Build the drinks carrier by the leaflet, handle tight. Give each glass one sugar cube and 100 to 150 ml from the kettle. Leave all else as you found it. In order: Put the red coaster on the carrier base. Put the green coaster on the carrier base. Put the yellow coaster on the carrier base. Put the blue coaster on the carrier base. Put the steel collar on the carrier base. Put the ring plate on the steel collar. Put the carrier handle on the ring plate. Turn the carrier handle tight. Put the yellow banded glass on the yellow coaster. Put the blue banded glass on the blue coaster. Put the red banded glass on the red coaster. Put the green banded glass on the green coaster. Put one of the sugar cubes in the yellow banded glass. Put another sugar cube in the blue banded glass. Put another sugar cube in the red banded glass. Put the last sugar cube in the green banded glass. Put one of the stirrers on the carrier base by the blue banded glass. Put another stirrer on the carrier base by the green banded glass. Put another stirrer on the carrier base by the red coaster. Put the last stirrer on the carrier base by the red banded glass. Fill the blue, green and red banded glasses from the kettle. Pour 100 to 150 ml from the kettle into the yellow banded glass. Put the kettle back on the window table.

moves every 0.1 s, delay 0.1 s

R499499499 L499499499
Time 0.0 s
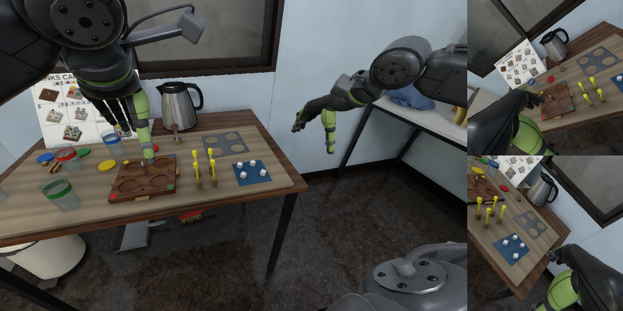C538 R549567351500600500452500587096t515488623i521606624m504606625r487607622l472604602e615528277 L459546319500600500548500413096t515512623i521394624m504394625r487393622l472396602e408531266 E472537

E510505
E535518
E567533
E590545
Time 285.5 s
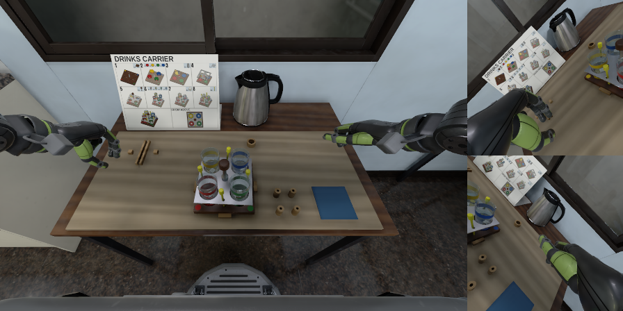C552 R571593320500600501473499596000t565596579i523580605m504585612r487579606l469570592e633550243 L420593318501600500476500403019t515470625i524436625m507436626r490460566l479461559e365551235 E500552

R491505508501503508500
R486509512502505513500
R483512515502506516500
R482513516502507518500
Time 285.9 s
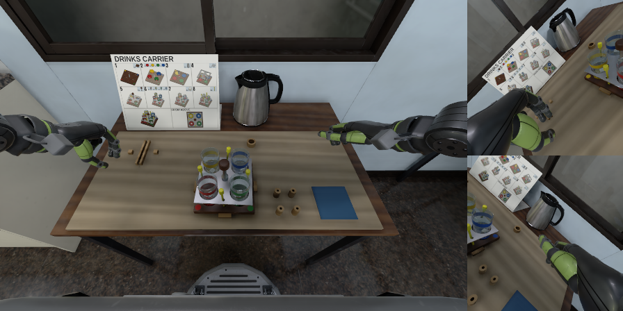C552 R566596323488599502477495597000t565596579i523580605m504584612r487579606l468569591e633550245 L420593318501600500476500403019t515470625i524436625m507436626r490460566l479461559e365551235 E500552

R485511514502506515500
R490507509501504510500
R494503504501502506500e498498503
R498501501e499498500
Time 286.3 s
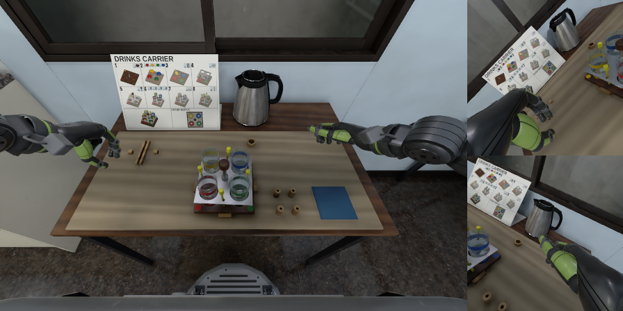C552 R559600329467594505487490599000t565596579i523580605m504584612r487579606l468569591e632550248 L420593318500600500476500403019t515470625i524436625m507436626r490460566l479461559e365551235 E500552

Re499498500
hold
hold
hold
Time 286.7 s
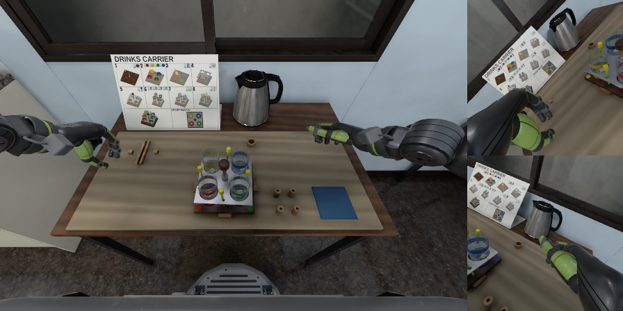C552 R558601330465594506488489599000t565596579i523580605m504584612r487579606l468569591e632550249 L420594318501600500476500403019t515470625i524436625m507436626r490460566l479461559e365551235 E500552

hold
R500499500e501504500
Re500507499 Le500502500
hold
Re500505499 Le500498500
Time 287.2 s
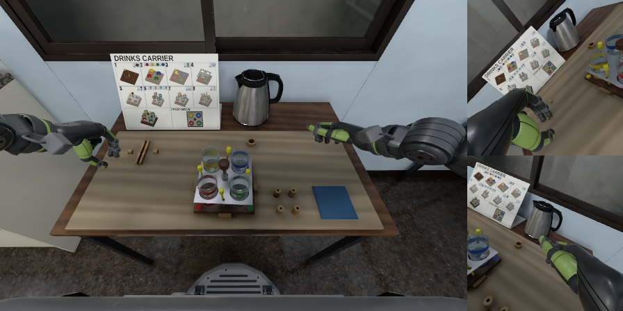C552 R558600330465594506488489599000t565596579i523580605m504584612r487579606l468569591e632551248 L420593318500600500476500403019t515470625i524436625m507436626r490460566l479461559e365551235 E500552

hold
Re500506499 Le500499500
hold
Re500506499 Le500499500
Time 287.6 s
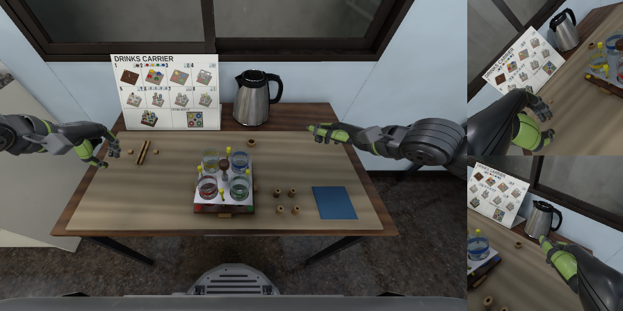C552 R558601330465594506488489599000t565596579i523580605m504584612r487579606l468569591e632553248 L420593318501600500476500403019t515470625i524436625m507436626r490460566l479461559e365551235 E500552

hold
Re499506498
hold
Re499508499
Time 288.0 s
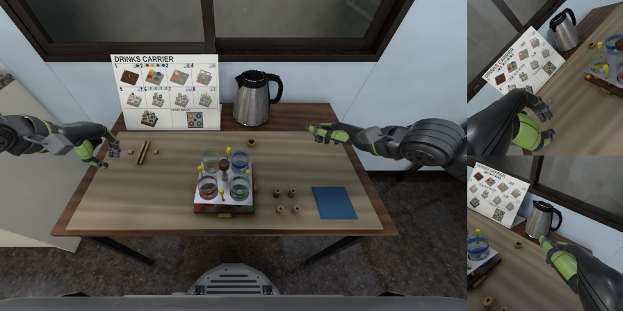C552 R558601330465594506488489599000t565596579i523580605m504584612r487579606l468569591e632556248 L420594318501600500476500403019t515470625i524436625m507436626r490460566l479461559e365551235 E500552

hold
Re499508499
Re498511500
Re498512500
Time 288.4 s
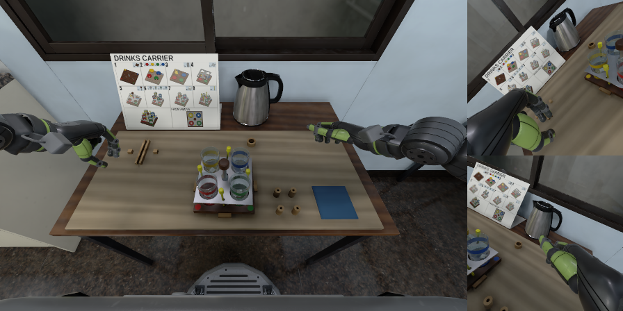C552 R558600330465594506488489599000t565596579i523580605m504584612r487579606l468569591e632558248 L420593318501600500476500403019t515470625i524436625m507436626r490460566l479461559e365551235 E500552

Re499510499
Re498512500
Re498516499
Re497519499
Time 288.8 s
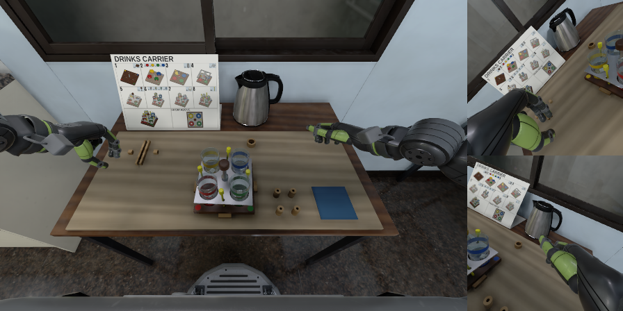C552 R558601330465594506488489599000t565596579i523580605m504584612r487579606l468569591e631564247 L420594318501600500476500403019t515470625i524436625m507436626r490460566l479461559e365551235 E500552

Re495522500
Re493525501
Re491530501
R500500499e489532501
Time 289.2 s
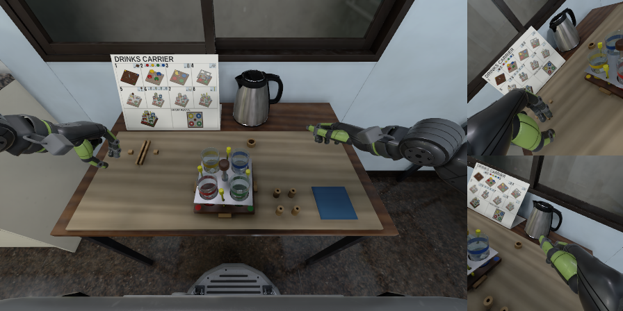C552 R558601330465594506488489599000t565596579i523580605m504584612r487579606l468569591e629573247 L420594318501600500476500403019t515470625i524436625m507436626r490460566l479461559e365551235 E500552

Re492521501
hold
hold
R502497502500501502500
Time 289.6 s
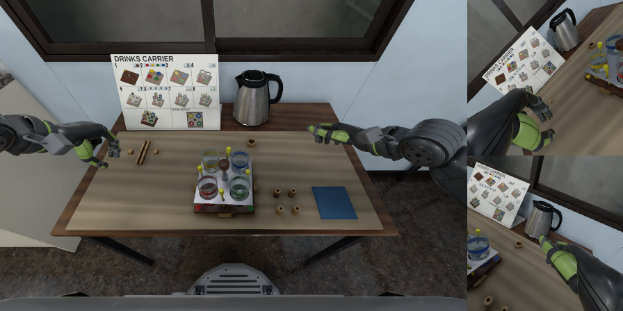C552 R558601330465594506488489599000t565596579i523580605m504584612r487579606l468569591e626582247 L420593318501600500476500403019t515470625i524436625m507436626r490460566l479461559e365551235 E500552

R505495506500502505500
R508492510501504510500
R511489515502506514500
R514486520502507518500
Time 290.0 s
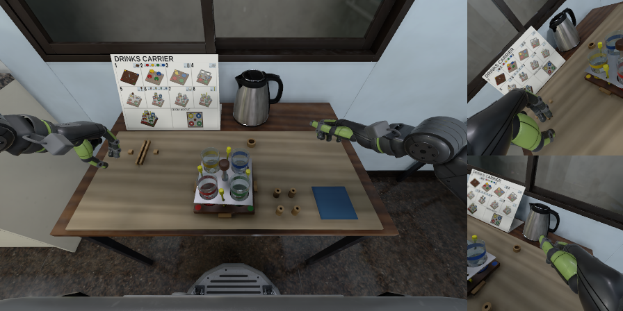C552 R560599332458590508492488599000t565596579i523580605m504584612r487579606l468569591e627582246 L420593318501600500476500403019t515470625i524436625m507436626r490460566l479461559e365551235 E500552

R517483524502508522500
R519481526503509524500
R519481527503510525500
R518481527503510525500
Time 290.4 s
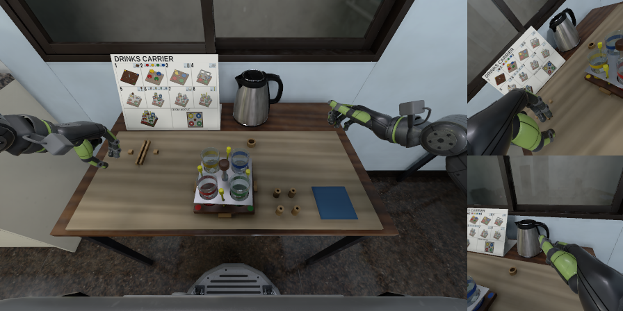C552 R566591343433573517508485598000t565596579i523580605m504584612r487579606l468569591e624587245 L420593318501600500476500403019t515470625i524436625m507436626r490460566l479461559e365551235 E500552

R518481527503510525500
R518481527503510525500
R517481527503510525500
R516482526503510525500
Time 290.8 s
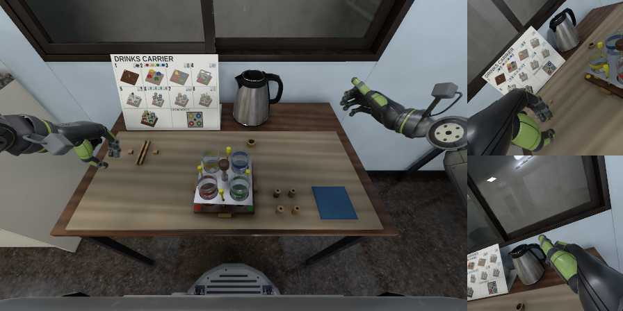C552 R573582356414542530528488595000t565596579i523580605m504584612r487579606l468569591e618596249 L420593318501600500476500403019t515470625i524436625m507436626r490460566l479461559e365551235 E500552

R516482526503510525500
R516483526503510524500
R514483525503509523500
R512485521502508519500
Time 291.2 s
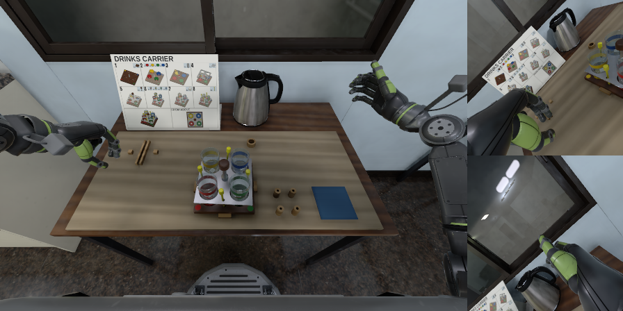C552 R580573368411507544544499590000t565596579i523580605m504584612r487579606l468569591e611603256 L420593318501600500476500403019t515470625i524436625m507436626r490460566l479461559e365551235 E500552

R509488516502507515500
R506492510501505511500
R504495506501503507500
R502497503
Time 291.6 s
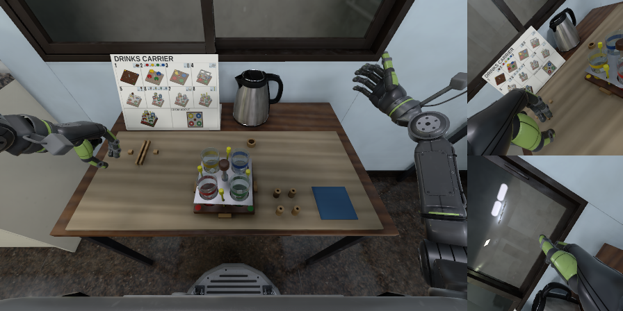C552 R584567376416484552552509585000t565596579i523580605m504584612r487579606l468569591e605606261 L420594318501600500476500403019t515470625i524436625m507436626r490460566l479461559e365551235 E500552

R501498500500500501500
R500499499
hold
B501500501
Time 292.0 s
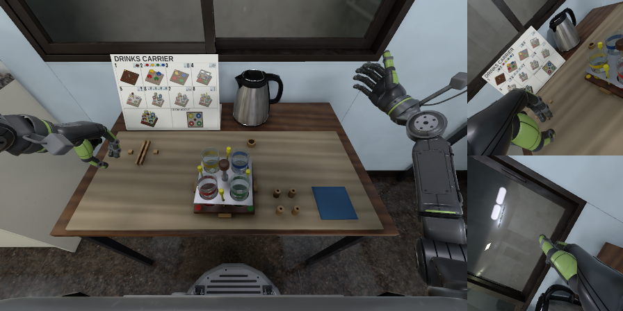C552 R585566377417482553552510585000t565596579i523580605m504584612r487579606l468569591e605606262 L420594318501600500476500403019t515470625i524436625m507436626r490460566l479461559e365551235 E500552

B508499508
B521497519
B535494532
B544493541
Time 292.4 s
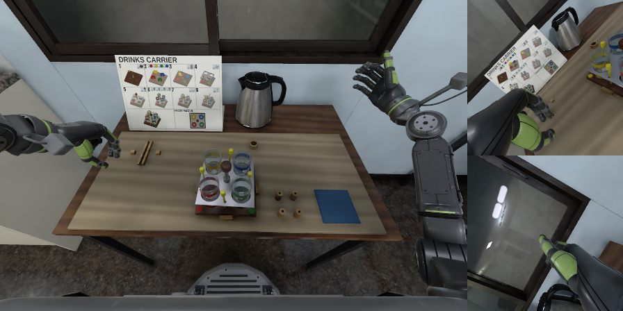C552 R585565378417482553552509585000t565596579i523580605m504584612r487579606l468569591e605606265 L420593318501600500476501403019t515470625i524436625m507436626r490460566l479461559e365551237 E500552

B549493545
B548493543
B541494537
B528496527
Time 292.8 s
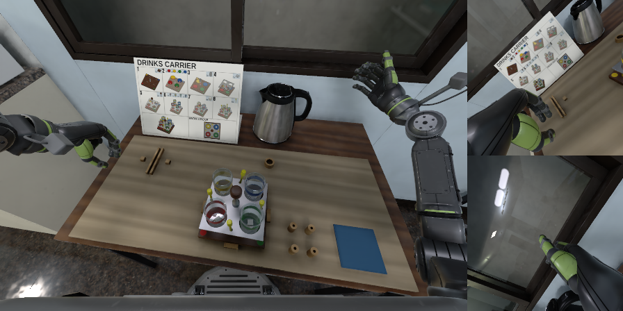C552 R585566377417482553552510585000t565596579i523580605m504584612r487579606l468569591e604606261 L420594318500600499476499403019t515470625i524436625m507436626r490460566l479461559e365551234 E500552

B514498514
hold
hold
hold
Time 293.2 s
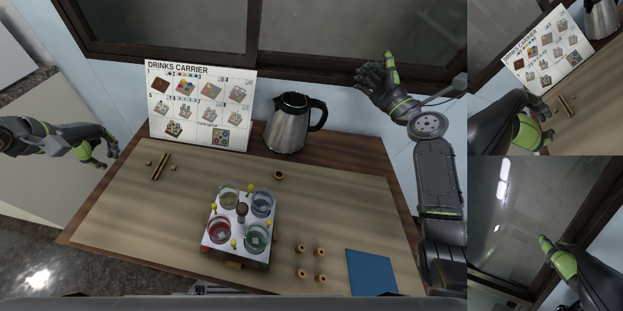C552 R585566376417482553552510585000t565596579i523580605m504584612r487579606l468569591e605606260 L420593317501600500476500403019t515470625i524436625m507436626r490460566l479461559e365551232 E500552

hold
hold
hold
hold
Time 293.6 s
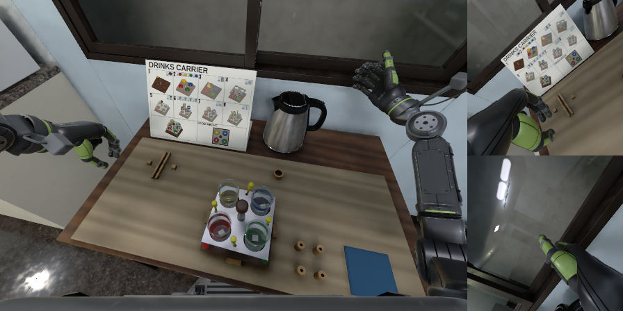C552 R585566377417482553552510585000t565596579i523580605m504584612r487579606l468569591e605606262 L420594318501600500475500403019t515470625i524436625m507436626r490460566l479461559e365551235 E500552

hold
R500504500500500499500
R501511502500500498500
R501521505500500497500
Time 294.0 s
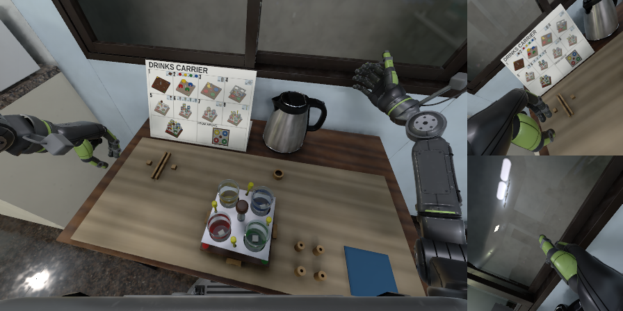C552 R585567378417482553552510585000t565596579i523580605m504584612r487579606l468569591e604606263 L420593318501600500476500403019t515470625i524436625m507436626r490460566l479461559e365551235 E500552

R502531508500500496500
R503542511500500495500
R503549513499500493500
R503552514499500493500
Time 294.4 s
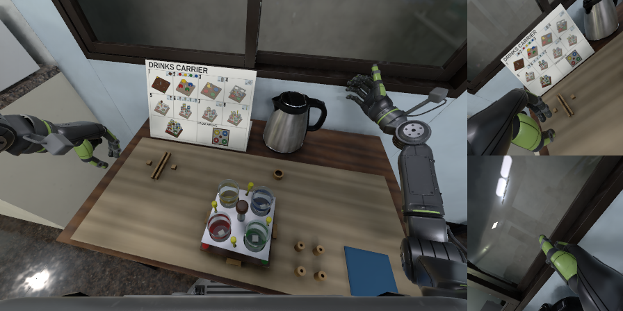C552 R585581381416487553553506585000t565596579i523580605m504584612r487579606l468569591e599610264 L420593318501600500476500403019t515470625i524436625m507436626r490460566l479461559e365551235 E500552

R503551513500500493500
R502545511500501493500
R502535509500501495500
R501524506499500496500
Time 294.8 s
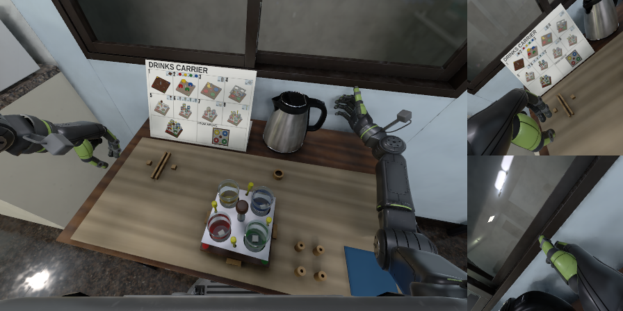C552 R587603387415496553553501585000t565596579i523580605m504584612r487579606l468569591e590613270 L420594318501600500476500403019t515470625i524436625m507436626r490460566l479461559e365551235 E500552

R501514503
R501506500
hold
hold
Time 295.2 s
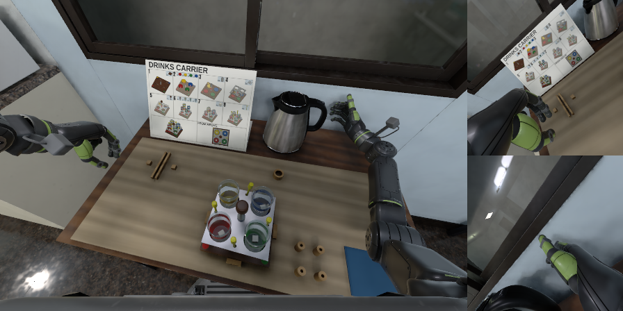C552 R587611389415500553553500585000t565596579i523580605m504584612r487579606l468569591e587612273 L420594318501600500476500403019t515470625i524436625m507436626r490460566l479461559e365551235 E500552

hold
hold
hold
R501498499
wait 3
R495499500
